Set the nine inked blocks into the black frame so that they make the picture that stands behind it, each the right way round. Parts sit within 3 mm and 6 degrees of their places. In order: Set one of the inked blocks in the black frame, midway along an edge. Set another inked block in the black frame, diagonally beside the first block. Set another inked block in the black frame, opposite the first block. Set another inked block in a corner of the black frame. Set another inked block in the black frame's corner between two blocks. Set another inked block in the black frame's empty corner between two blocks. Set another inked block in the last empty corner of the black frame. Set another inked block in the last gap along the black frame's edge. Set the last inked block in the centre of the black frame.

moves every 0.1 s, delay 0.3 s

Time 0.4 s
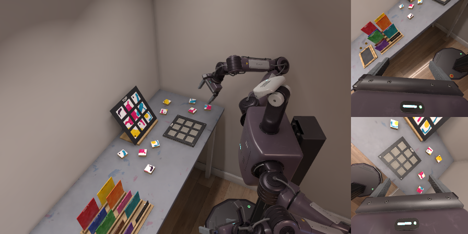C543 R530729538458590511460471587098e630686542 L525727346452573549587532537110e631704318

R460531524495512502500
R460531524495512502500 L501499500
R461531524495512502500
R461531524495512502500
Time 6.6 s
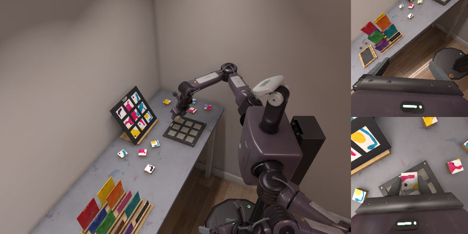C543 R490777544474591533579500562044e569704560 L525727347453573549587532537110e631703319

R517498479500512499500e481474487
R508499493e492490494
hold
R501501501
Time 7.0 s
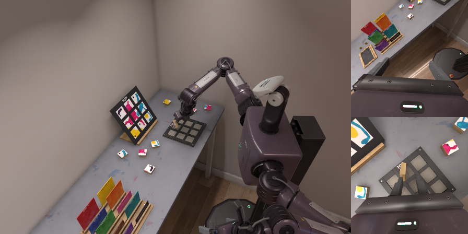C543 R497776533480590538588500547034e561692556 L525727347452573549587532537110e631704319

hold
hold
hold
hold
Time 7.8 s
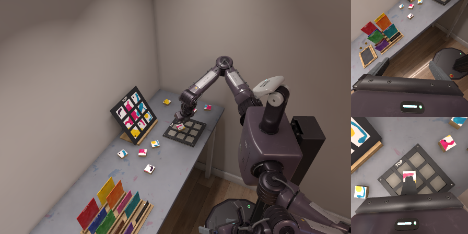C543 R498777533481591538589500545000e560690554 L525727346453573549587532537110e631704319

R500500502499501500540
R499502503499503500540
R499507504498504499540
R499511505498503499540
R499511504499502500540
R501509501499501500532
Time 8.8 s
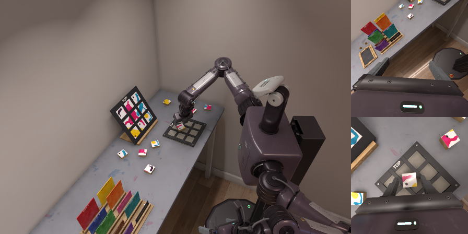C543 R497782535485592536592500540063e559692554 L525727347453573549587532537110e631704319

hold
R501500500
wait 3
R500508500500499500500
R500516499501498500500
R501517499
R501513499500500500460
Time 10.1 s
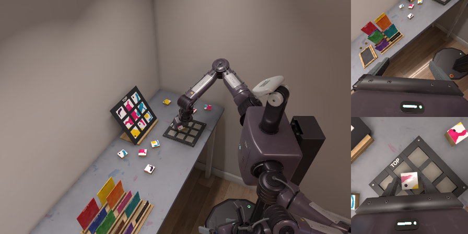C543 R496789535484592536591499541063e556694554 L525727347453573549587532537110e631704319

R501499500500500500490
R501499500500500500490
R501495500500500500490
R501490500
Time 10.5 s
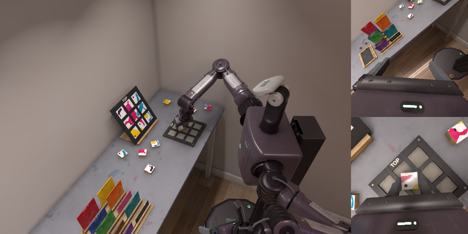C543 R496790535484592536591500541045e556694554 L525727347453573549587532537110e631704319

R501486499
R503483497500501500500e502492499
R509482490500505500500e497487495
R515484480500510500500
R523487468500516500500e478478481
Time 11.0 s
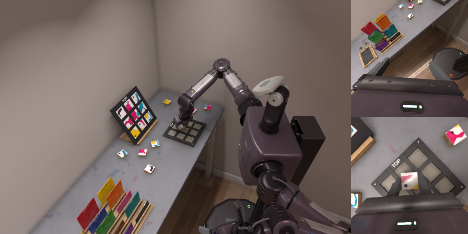C543 R496786534484592536591500541045e557693554 L525727347453573549587532537110e631704319

R530491459500521499500e471469472
R532492458500522499500e471469467
R530493460500520500500e476470466
R523495471500515500500e484475471
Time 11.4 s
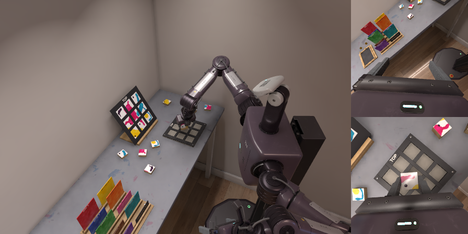C543 R503779526489592537596501527045e553686550 L525727347452573549587532537110e631704319

R515497483499509499500e492482479
R507499492499504499500e497490490
R503500498
hold
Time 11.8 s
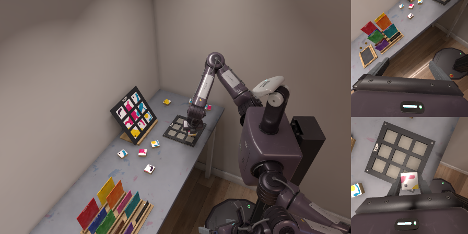C543 R514776509500592540600501499045e543673536 L525727346453573549587532537110e631704319

hold
B501500499
B505503491
B512507477
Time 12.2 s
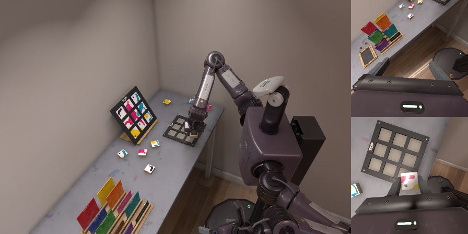C543 R516776507502592539600500496045e542671533 L525727346453573549587532537110e631704319

B522511462
B530515449
B536518439
B538519433
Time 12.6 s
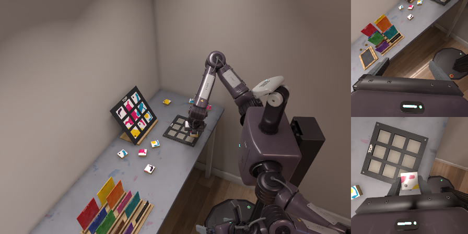C543 R517776509503592539600500492045e543671534 L521727348454573550588532534110e625704316

B539518432
B537517435
B533516442
B527513453
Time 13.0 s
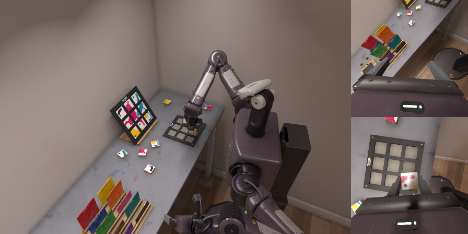C543 R516776516510592538597500475045e547671536 L491727357464573558593532518110e589704308

B519510466
B510505482
hold
hold
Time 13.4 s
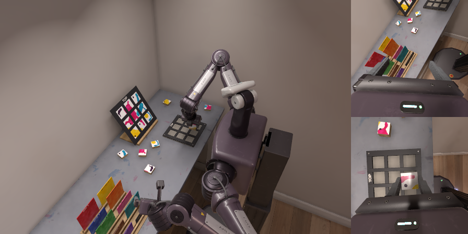C543 R517776524517592536591499458045e552671539 L464727372475573563595532501110e552704306

hold
hold
hold
hold
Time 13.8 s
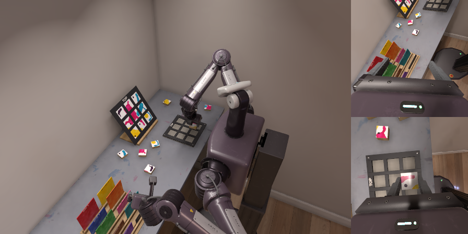C543 R518776525518592535589500455045e553671539 L461727375477573564595532498110e546704307

hold
hold
R502504500
R500510500
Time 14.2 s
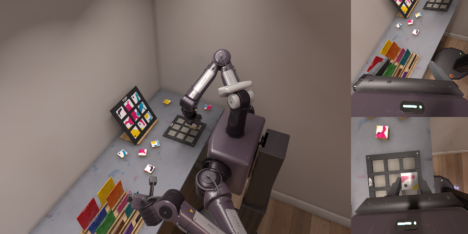C543 R518776526518592535589500455045e552671539 L460727375477573564595532498110e545704306

R499516500
R500519500
R501516500500500501500
R501510500
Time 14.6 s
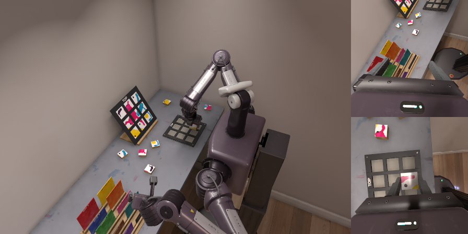C543 R518778525518592535589500455045e551672539 L460727375477573564595532498110e546704306

R501505500 L502499500
R501503500
R501502500
hold
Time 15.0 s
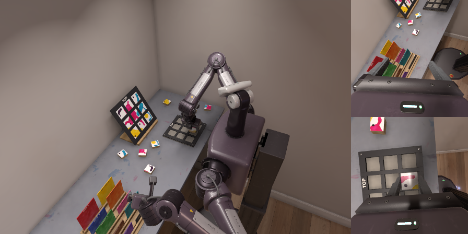C543 R518785525518592535589500455045e547676540 L460727375477573564595532498110e545704306

hold
hold
hold
hold
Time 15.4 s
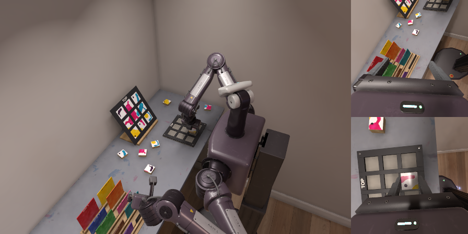C543 R518786525517592535589500455045e547676540 L460727375477573564595532498110e545704306

hold
R502500501
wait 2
R501499500
R501500500
R501503500
R502507500
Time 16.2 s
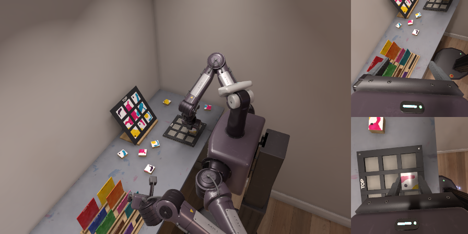C543 R518786526517592535589500455045e547676540 L460727375477573564595532498110e545704306

R502508500
R502508500
R502506500
R501504500
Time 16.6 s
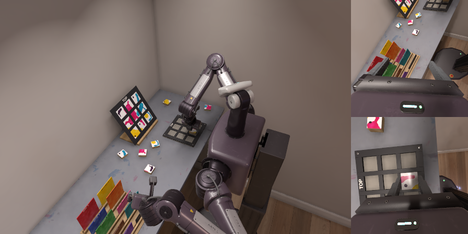C543 R518788525518592535589500455045e546677540 L460727375477573564595532498110e545704306

R501503500
hold
hold
hold
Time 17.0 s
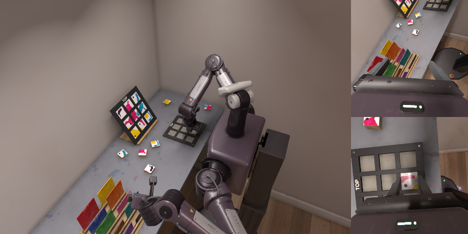C543 R518791525518592535589500455045e545679540 L460727375477573564595532498110e545704306

R501499501500500500510
R501499501500500500508
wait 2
R501500500
hold
R501497500
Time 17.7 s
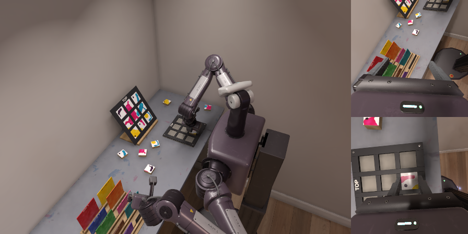C543 R518791526518592535589500455046e545679540 L460727375477573564595532498110e545704306

R501493500
R501487502e508491499
R501482505e513488500
R502481514500501500511e519491503
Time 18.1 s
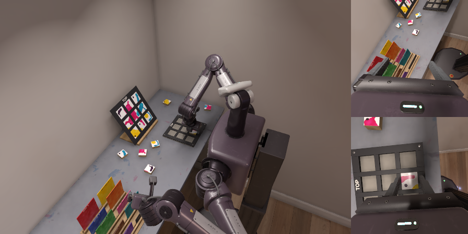C543 R518791526518592535589500455053e545679540 L460727375477573564595532498110e545704306

R501483528500503500500e525495506
R501489542500504500500
R501495551500504500500e527511513
R501499556501505500500e524518514
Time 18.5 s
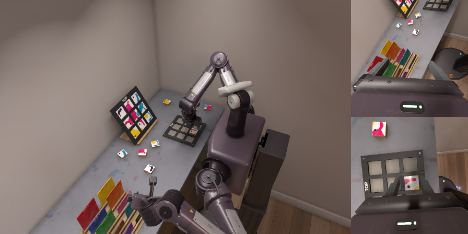C543 R518783530518592535589500454053e551675541 L460727375477573564595532498110e545704306

R502500557501505499500e519520512
R502502555501505499500e512517509
R501504554501505500500e507515507
R501506546501504500500e501512505
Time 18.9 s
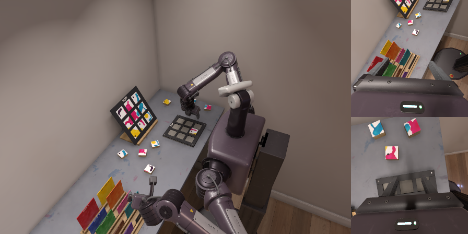C543 R518781553521592533585500447064e563679546 L460727375477573564595532498110e545704306

R500507534e497509503
R499507520501501500500
R500505508
R500502501
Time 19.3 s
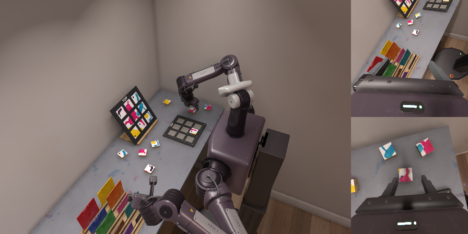C543 R519783575524592532581499442064e567686549 L460727376477573564595532498110e545704306

hold
R501500499
hold
hold
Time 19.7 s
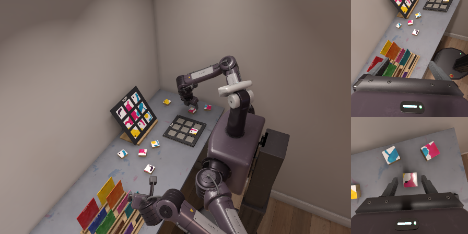C543 R519785579524591532581499441064e566687550 L460727376477573564595532498110e546704306

hold
hold
R500499499
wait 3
R501508499
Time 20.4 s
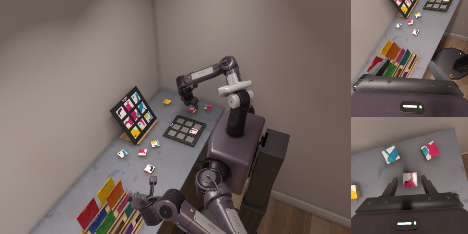C543 R518786578524591532581499441064e566687550 L460727375477573564595532498110e545704306

R501516499e496511503
R501517500e497512503
R501514500500501501460e498509502
R501507500501501501460e498505501
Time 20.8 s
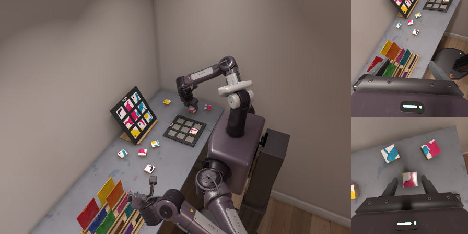C543 R518788578524591532581499441064e565688550 L460727375477573564595532498110e545704306

R501501499501500500460e500503501
R501499499e500503501
Re499500500
R501500500500500500460
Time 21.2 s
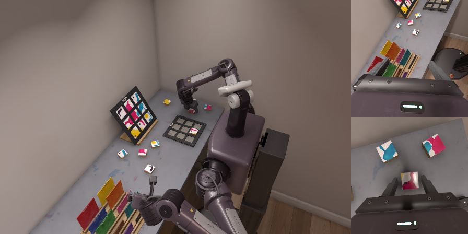C543 R518793578524591533580500441064e564692551 L460727376477573564595532498110e545704306

R501500500500500500490
R501500500500500500490
R501499499500500500490
R500494499500499500500
R500487498500497500500
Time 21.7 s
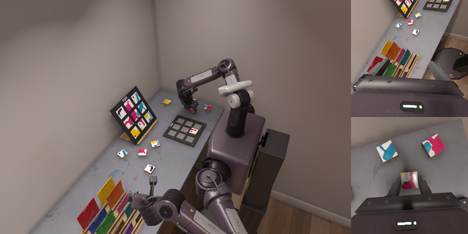C543 R518793578524591533581500441045e564692551 L460727375477573564595532498110e546703306

R498479495500491500500
R496474491500484500500
R494475487500477500500
R493479484500472500500
R492487483500471500500e521498499
